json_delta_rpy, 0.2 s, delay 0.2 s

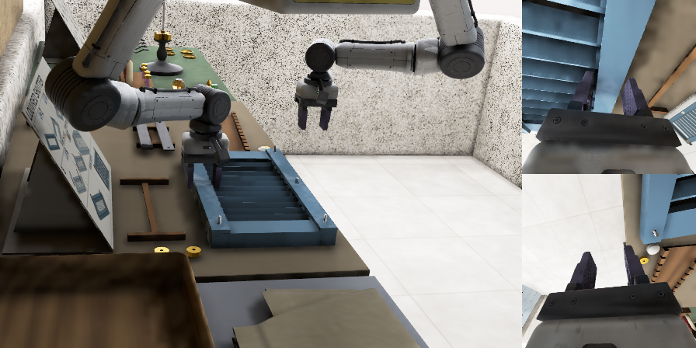R 333 -265 920, 0 0 -100, 32 95 0, 46. L 242 87 845, 0 0 -100, 32 95 0, 47. Base. Camera -997 763 1412, 78 -52 -36, -52 -85 9

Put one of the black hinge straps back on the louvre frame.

{"left": {"position": {"x": 17.4, "y": 1.0, "z": 27.1}}}
